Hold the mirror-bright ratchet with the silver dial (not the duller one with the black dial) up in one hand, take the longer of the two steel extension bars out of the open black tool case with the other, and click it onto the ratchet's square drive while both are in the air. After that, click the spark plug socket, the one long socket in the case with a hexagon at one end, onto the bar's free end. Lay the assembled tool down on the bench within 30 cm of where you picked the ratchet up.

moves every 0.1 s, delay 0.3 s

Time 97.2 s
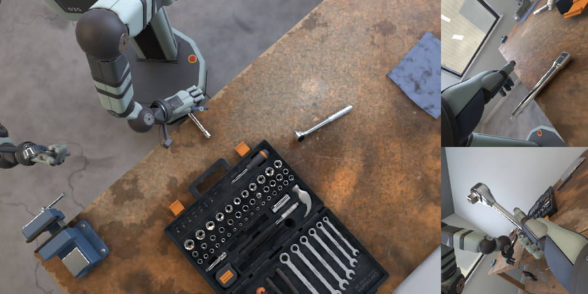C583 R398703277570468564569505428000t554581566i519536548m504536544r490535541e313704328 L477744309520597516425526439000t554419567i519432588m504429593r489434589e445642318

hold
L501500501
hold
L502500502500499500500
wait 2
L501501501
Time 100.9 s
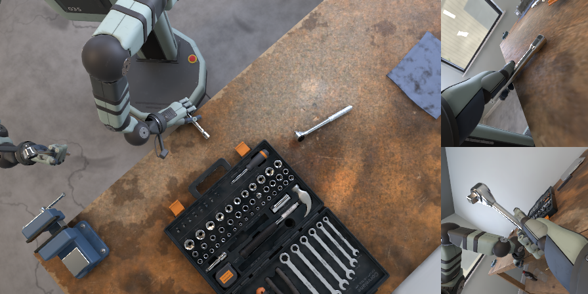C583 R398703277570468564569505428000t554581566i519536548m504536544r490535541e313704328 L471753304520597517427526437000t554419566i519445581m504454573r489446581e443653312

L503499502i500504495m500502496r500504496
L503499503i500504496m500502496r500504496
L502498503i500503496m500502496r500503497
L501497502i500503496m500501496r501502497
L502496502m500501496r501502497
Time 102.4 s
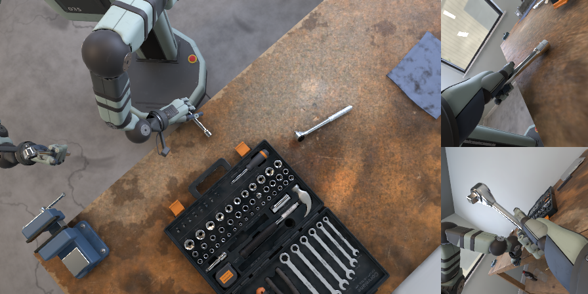C583 R398703277570468564569505428000t554581566i519536548m504536544r490535541e313704328 L473750305520597517427526437000t551418567i519458564m504458557r490459566e444650313

Lt498500500m500499497r500501497
L501499501i500500497m500499497r500501497
Lt498500500i500500497m500499497r500501497
Li500500497m500499497r500501497
Li500500497m500499497r500500497
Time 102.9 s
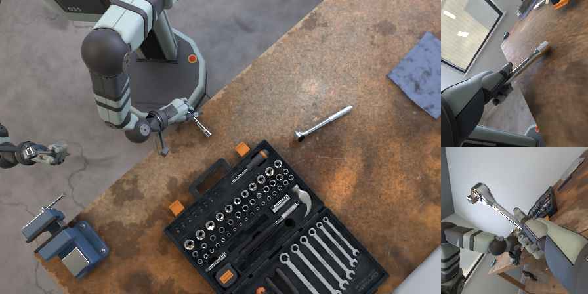C583 R398703277570468564569505428000t554581566i519536548m504536544r490535541e313704328 L473750305520597517427526437000t547417566i519459558m504458553r490460561e444649313

Li500500497m500499497r500500497
Li500500497m500499497r500500497
Li500500497m500499497r500500497
Li501500497m500499497r500500497
R502499502 L501498502i501499497m500499497r500500497
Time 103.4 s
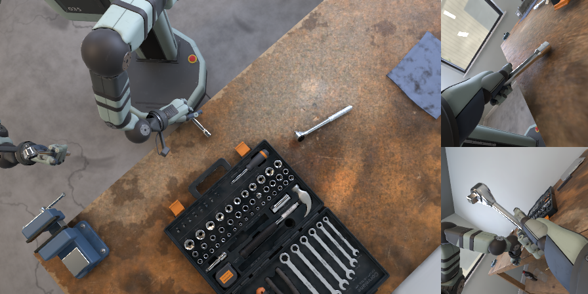C583 R398703277570468564569505428000t554581566i519536548m504536544r490535541e313704328 L473750305520597517427526437000t546416566i519460554m504460551r490461556e444649313

R509500503500499502500 L499490503498500502500i500499497m500499497r500500497
R518501504501498503500 L497481504497499504500i500499497m500499497r500500497
R527501506502496504500 L496469505496497507500i500499497m500499497
R532502507503495505500 L495460507496496510500i500499497m500499497r500499497
R534502506504496505500 L493456508495496511500m500499497
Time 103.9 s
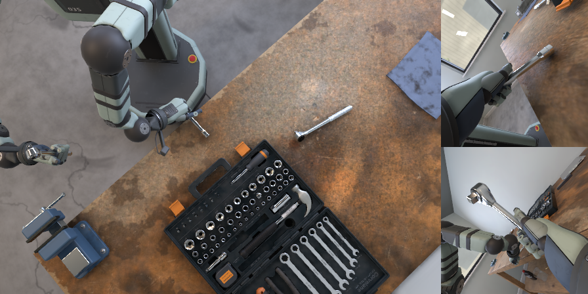C583 R401703278569469565570507429000t554581566i519536548m504536544r490535541e314703327 L472746306517597515426523436000t546416566i519461551m504461548r490461551e446645315

R534502506504496506500 L491455507495496511500i500499497r500499498
R534503507503496506500 L487455505495495511500r499499497
R533503506503496505500 L482456502495495511500m500498498
R533503506503495505500 L477458498494495511500
R533502506503495506500 L473460495494495511500r500499497
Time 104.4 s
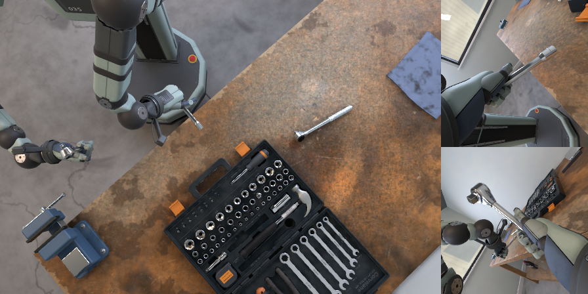C583 R418705280566470569574518436000t554581566i519536548m504536544r490535541e322701320 L466724308497600507429503429000t546416566i519461547m504462545r490461549e459624331

R533502506503496506500 L470461493495495511500
R533503506503496505500 L469461492495496511500
R533503506503496505500 L468461492494496512500r500499497
R532503506503496505500 L468462492494495512500
R533503506503496505500 L468462492495495511500
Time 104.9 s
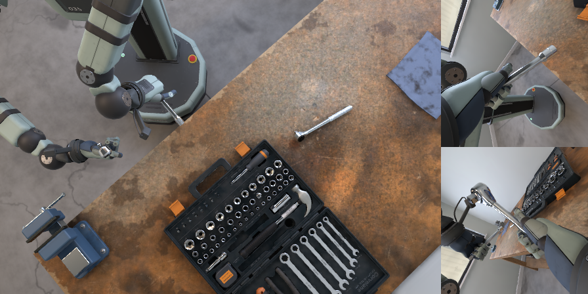C583 R436707283563471572578529444000t554581566i519536548m504536544r490535541e335699314 L451703304478597495437482424000t546416566i519462547m504462545r490462547e467616344

R533503507504496505500 L469463492495495511500r500499497
R533502507504495505500 L472465489495496511500
R531502506503496505500 L478471487495496510500
R526502505502497505500 L492485485496497507500r500499497
R519501504501498504500 L505500485
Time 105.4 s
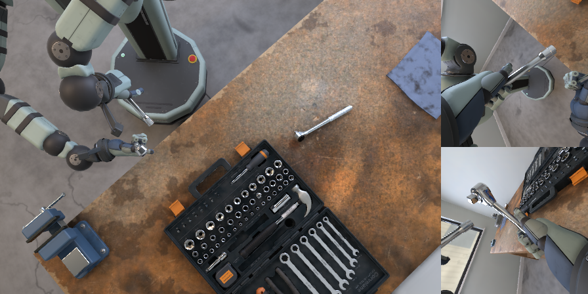C583 R453710285559471575579540453000t554581566i519536548m504536544r490535541e351699310 L435684298459590483449463422000t546416566i519462547m504463545r490463544e472614347

R511500503 L511507487
R503499502500499500500 L509507491500500500500r500499498
L504503496r500499498
L501501500
Lr500499498
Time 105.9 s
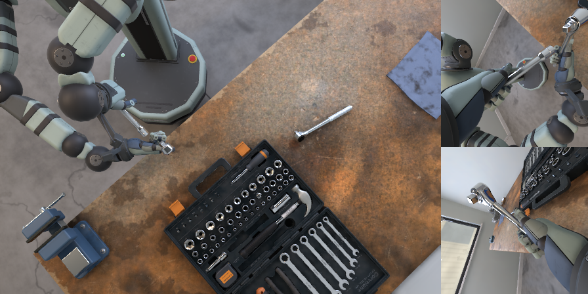C583 R462711287558472577578545458000t554581566i519536548m504536544r490535541e360698309 L435683290454586480454457422000t546416566i519462547m504463544r490464542e473616344

hold
Lr499498498
hold
Lr500498498
hold
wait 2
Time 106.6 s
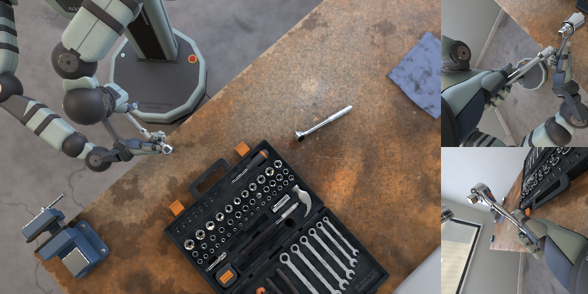C583 R462711287557472577579545458000t554581566i519536548m504536544r490535541e360698309 L436683290454586479454457422000t546416566i519462547m504463544r489464541e473616344

hold
L498498502
L497498502
hold
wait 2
R503498501500499500500 L497500503499502501500
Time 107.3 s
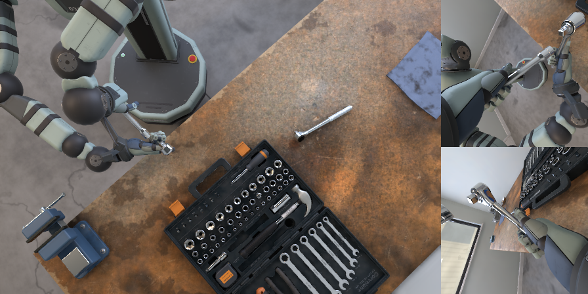C583 R462711287557472577579545458000t554581566i519536548m504536544r490535541e360698309 L435683290454586479454457422000t546416566i519462547m504463544r490464540e473616344

R507496500502497501500 L493502504499505502500
R511495499503494502500 L491503505499507504500
R512494497503493502500 L489503505499509505500
R511495498503494501500 L490503505499508504500
R507495499502496501500 L492502504499506503500
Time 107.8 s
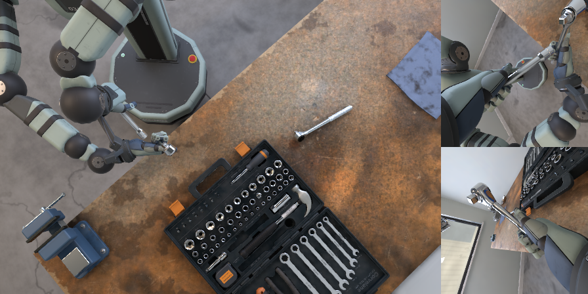C583 R464710286554470579580547463000t554581566i519536548m504536544r490535541e365697310 L433684291450585482451455426000t546416566i519462547m504463544r490464540e475617343

R502497501 L495500503
R499497502500500500500
L498499502499500500500
hold
R500499502
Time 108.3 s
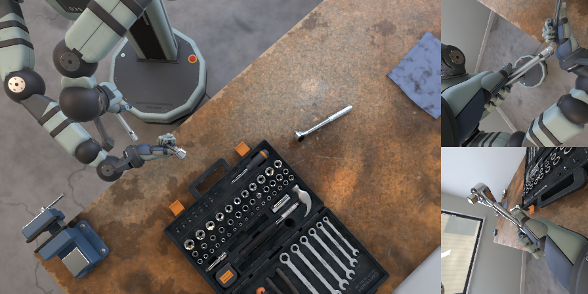C583 R468708285550468581581550470000t554581566i519536548m504536544r490535541e375697311 L430685292444582485447452430000t546416566i519462547m504463544r490464540e477617342

hold
hold
hold
hold
hold
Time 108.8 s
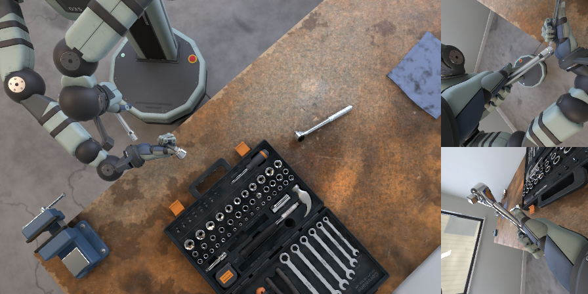C583 R468708285550468580581550470000t554581566i519536548m504536544r490535541e375697311 L430685292444581485447451431000t546416566i519462547m504463544r490464540e477617342

R498498502
R497498502
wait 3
R496500503498501499500 L500499501499498500500
R492501504497503499500 L502498500497496502500
R488503505496505499500 L503497500495493504500
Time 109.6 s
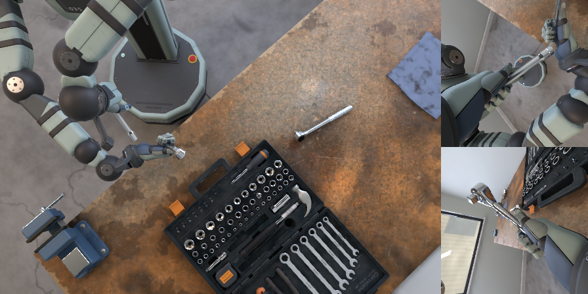C583 R467708285550468580581550470000t554581566i519536548m504536544r490535541e374697311 L430685292444581485447451431000t546416566i519462547m504463544r490464540e477617342

R486503506496506498500 L504495499493490505500
R487502506496506498500 L505495498492489506500
R490501505497505499500 L505495498492489506500
L505495498492488506500
L505495498491488506500e526511502
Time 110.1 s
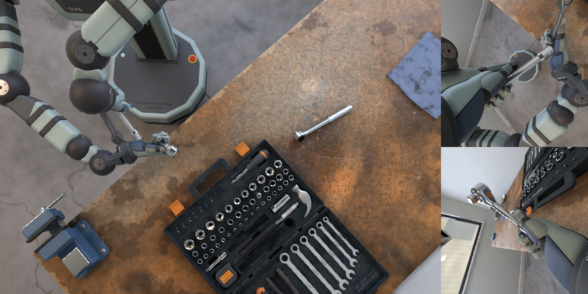C583 R462710286556471578579546460000t554581566i519536548m504536544r490535541e362698309 L431684290441575470461441430000t546416566i519462547m504463544r490464540e488619344

R499499502499500500500 L506495497491488506500e526514500
L506496497492489506500e524516498
R499499501 L506498496493490505500e520515497
L506500495495492504500e516514495
L506502495497495502500
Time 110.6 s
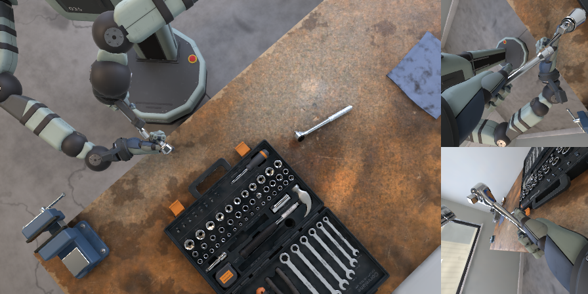C583 R462711287558472577578545458000t554581566i519536548m504536544r490535541e359698309 L434682288442563449481428433000t546416566i519462547m504463544r490464540e500624346

L506503495
L503502497
hold
hold
hold
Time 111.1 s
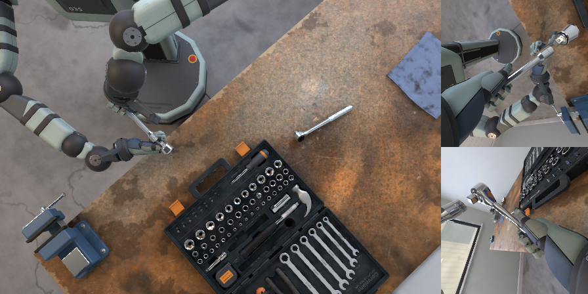C583 R462711287558472577578545458000t554581566i519536548m504536544r490535541e359698309 L438683284444557439491423436000t546416566i519462547m504463544r490464540e508630345

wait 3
L500499501
L502499501
L503500501
L502500501
hold
hold
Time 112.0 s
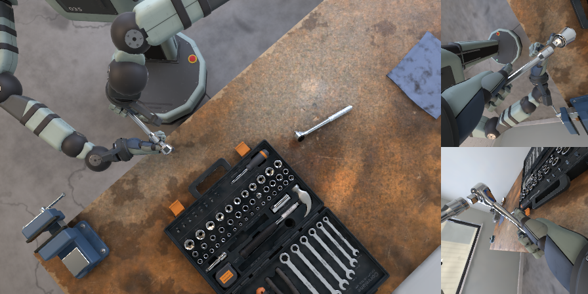C583 R462711287558472577578545458000t554581566i519536548m504536544r490535541e359698309 L439683284444557439491423436000t546416566i519462547m504463544r490464540e508630345

hold
L499499502
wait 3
L500500501
L501501500
L501501499
L501501499
hold
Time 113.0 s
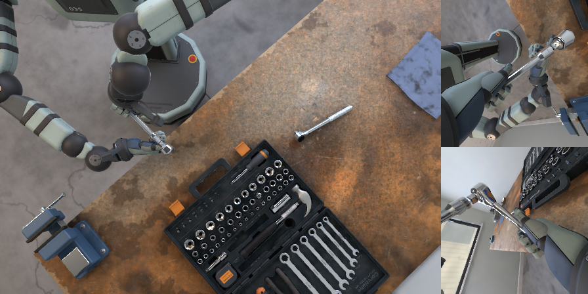C583 R462711287558472577578545458000t554581566i519536548m504536544r490535541e359698309 L439683284444557439491423436000t546416566i519462547m504463544r490464540e508631345

hold
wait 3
L500500501
L501500500
L501500499
L501501499
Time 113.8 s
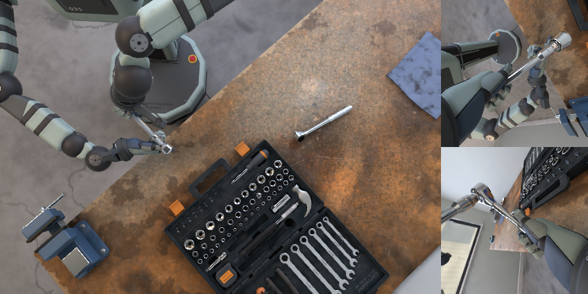C583 R462711287558472577578545458000t554581566i519536548m504536544r490535541e359698309 L440684283444557439491423436000t546416566i519462547m504463544r490464540e509631345

L501501500
L501500500
hold
hold
hold
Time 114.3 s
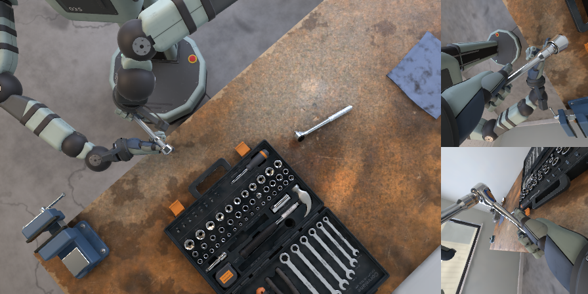C583 R462711287558472577578545458000t554581566i519536548m504536544r490535541e359698309 L441685282444557439491423436000t546416566i519462547m504463544r490464540e509631344

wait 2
R499498502498500499500 L499500501
R498498502498500498500
R498499502498500498500r499502498 L500500501
R498499502497500498500
Rm500503500 L500499501
hold
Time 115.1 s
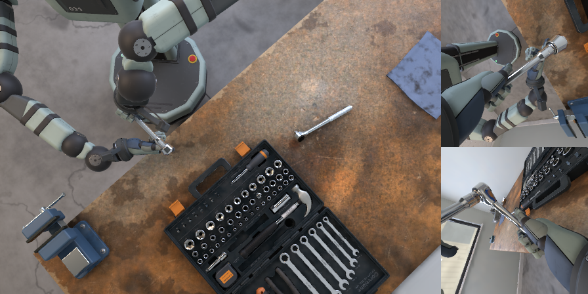C583 R461711287557472577579544457000t553581566i519536549m504536544r490535540e359698309 L442685281444557439491423436000t546416566i519462547m504463544r490464540e509631344

hold
R499498502499500499500r500502499 L498498502
R499498502500500500500 L497497503
R499498502500500501500 L496497504
R499499501500500501500 L496497504
R499499501500500501500 L497497504
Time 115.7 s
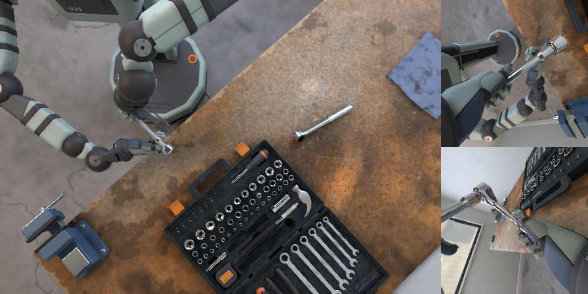C583 R461711287557472577579543457000t553581566i519536549m504536544r490535540e359698309 L442685281445557439491423436000t546416566i519462547m504463544r490464540e509631344

hold
hold
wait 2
L499498501i500500501m500500501r500500501
R499500501501500500500 L500499501t502501500i499499517m500501519r500502518
L500499501t506503501i499484535m500487539r500490538
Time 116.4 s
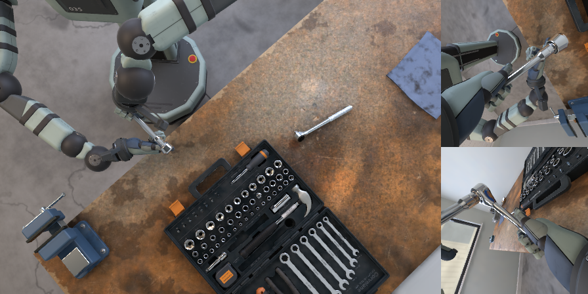C583 R461710287558473577579545457000t554581566i519536548m504536544r490535540e359697309 L441685282444557439491423437000t546416566i519462547m504463544r490464540e509631344

R499499502 L500500501t507503501i500471537m500469544r499472544
Li501470524r499470530
Li501483508m500479512r499481510
Lt502500500i501493501m500489503r499490503
Lt501500500r500494501
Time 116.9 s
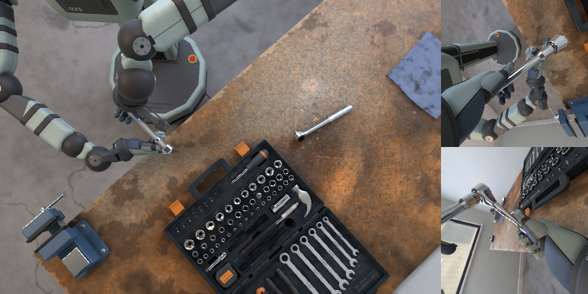C583 R461711287558472577579545458000t554581566i519536548m504536544r490535540e359698309 L441685282444557439491423437000t553419567i519439587m504441590r490445586e509631344

Li500499500
hold
hold
hold
hold
hold
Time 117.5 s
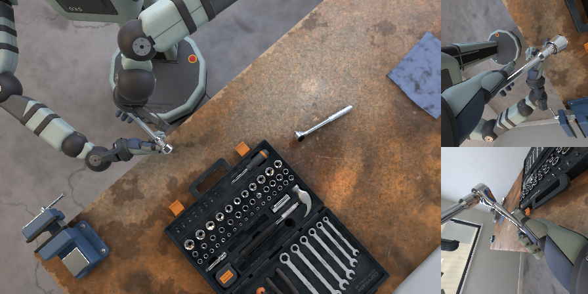C583 R461711287557472577579545458000t554581566i519536548m504536544r490535540e359698309 L441685282444557439491423436000t554419567i519433588m504430593r489434588e509631344

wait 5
R498499501 L500498503
R495501497 L504495508
R491504493 L509492514
R489505491 L516488520500501500500e516508511
R490505493 L522489519500504502500e522517508
R494503496 L531505501499514506500e523526499
L538523479498525509500
L544535466493531510500
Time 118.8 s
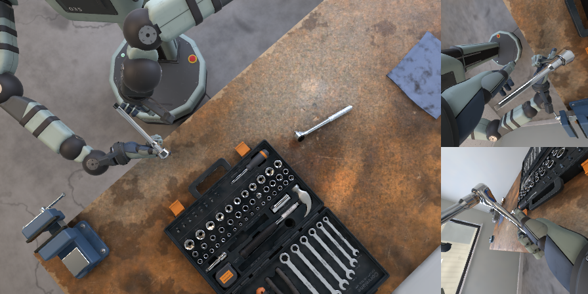C583 R458713283558472577579545458000t554581566i519536548m504536544r490535540e359699310 L447681287443556440490423437000t554419567i519433588m504430593r489434588e516635349

L545537463486532509500
L544533467480531505500
L543528471476530501500
L541524474473528497500
L538521475472527494500
